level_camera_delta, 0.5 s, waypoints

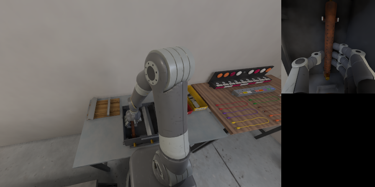R -70 750 377, -12 99 -2, -98 -12 -17, 19, tips 0 -21 175, 30 21 178, 0 21 178, -30 21 178. Base. Camera 789, 0 72 70, 100 0 0

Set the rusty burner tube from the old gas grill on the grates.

R501478498500501502485t500523489i500486494m500486495r500485494 B500500500
